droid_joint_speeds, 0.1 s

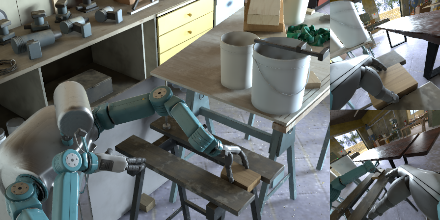R joints 110 39 -29 137 -97 86 -57, 471 -46 1009, -4 90 -43, 99 -3 -15, 96, tips 15 -12 123, 21 106 124, 4 106 125. L joints 138 22 -109 74 67 -87 127, 788 217 819, 38 -11 -92, -35 -94 -3, 80, tips 14 0 125, 21 -91 126, 4 -99 126. Torso joints 17. Camera 1028 -1085 1899, -32 79 -52, 94 35 -4

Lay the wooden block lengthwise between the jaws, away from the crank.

[0.00, 0.00, 0.00, 0.00, 0.00, 0.00, 0.00, 0.00, 0.000, 0.000, 0.000, 0.000, 0.000, 0.000, 0.000, 0.000, 0.000, -0.02, -0.01, 0.00, -0.05, -0.01, 0.03, -0.03, 0.32, -0.015, 0.171, 0.020, 0.002, -0.086, 0.001, -0.003, -0.089, 0.010, 0.000]
